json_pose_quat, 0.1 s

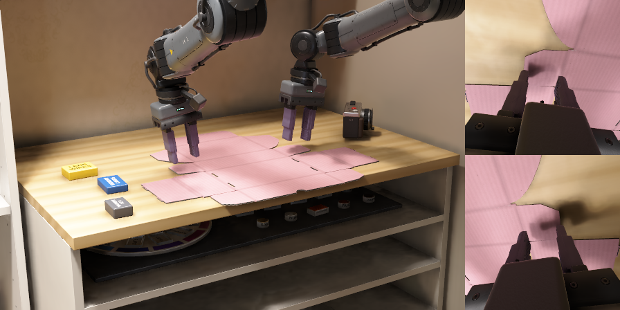R 511 -147 41, 0 15 -99, -2 -99 -15, 40. L 518 142 41, 0 -15 -99, -2 -99 15, 40. Base. Camera -918 840 527, 83 -47 -29, -50 -87 -1
{"right": {"position": [0.511, -0.147, 0.041], "rotation": [0.073, -0.997, 0.011, -0.001], "gripper": 0.040}, "left": {"position": [0.518, 0.142, 0.041], "rotation": [0.073, 0.997, -0.011, 0.000], "gripper": 0.040}, "base": [0.000, 0.000, 0.000]}

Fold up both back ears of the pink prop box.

{"right": {"position": [0.510, -0.157, 0.030], "rotation": [0.109, -0.994, 0.011, -0.003]}, "left": {"position": [0.517, 0.153, 0.031], "rotation": [0.109, 0.994, -0.010, -0.002]}}
